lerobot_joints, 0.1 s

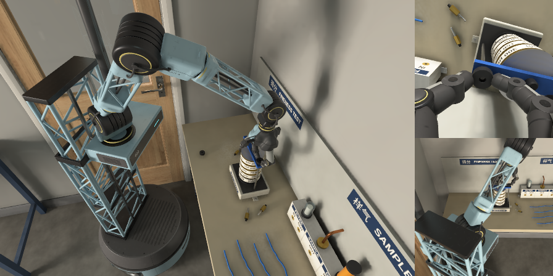R joints 29 35 44 106 -30 51 -100, 691 53 268, 0 0 -100, -64 77 0, 22, tips 0 -26 175, 30 101 174, 0 20 176, -30 101 173. Torso joints 569. Base. Camera 689 -664 1093, -21 67 -71, 96 28 -2
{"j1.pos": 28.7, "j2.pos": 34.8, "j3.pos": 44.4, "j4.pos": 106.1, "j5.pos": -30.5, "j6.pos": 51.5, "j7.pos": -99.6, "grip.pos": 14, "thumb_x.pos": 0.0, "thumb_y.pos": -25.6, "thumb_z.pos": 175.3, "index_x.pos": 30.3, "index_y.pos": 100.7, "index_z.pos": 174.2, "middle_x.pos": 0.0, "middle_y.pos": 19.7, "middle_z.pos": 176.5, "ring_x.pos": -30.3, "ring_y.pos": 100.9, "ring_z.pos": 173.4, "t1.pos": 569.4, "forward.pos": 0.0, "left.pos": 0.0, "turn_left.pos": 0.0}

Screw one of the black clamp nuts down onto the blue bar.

{"j1.pos": 24.4, "j2.pos": 32.6, "j3.pos": 38.2, "j4.pos": 106.4, "j5.pos": -25.8, "j6.pos": 49.7, "j7.pos": -78.9, "grip.pos": 5, "thumb_x.pos": 0.0, "thumb_y.pos": -12.5, "thumb_z.pos": 170.9, "index_x.pos": 30.3, "index_y.pos": 99.0, "index_z.pos": 175.1, "middle_x.pos": 0.0, "middle_y.pos": 2.3, "middle_z.pos": 169.5, "ring_x.pos": -30.3, "ring_y.pos": 94.9, "ring_z.pos": 176.4, "t1.pos": 569.4, "forward.pos": 0.1, "left.pos": 0.0, "turn_left.pos": 0.0}
